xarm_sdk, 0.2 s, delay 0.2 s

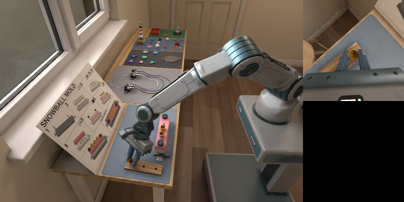R 680 252 33, 30 32 -90, 73 -68 0, 23. Base. Camera 556 713 740, 6 -76 -64, -100 -6 -3
arm.set_servo_cartesian([680.1, 251.6, 33.2, -179.9, -26.3, 46.8])
arm.set_gripper_position(179)
base.move(0.0, 0.0, 0.0)

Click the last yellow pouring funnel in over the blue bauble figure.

arm.set_servo_cartesian([680.2, 251.7, 49.8, -179.8, -26.3, 46.8])
arm.set_gripper_position(79)
base.move(-0.1, 0.0, 0.0)
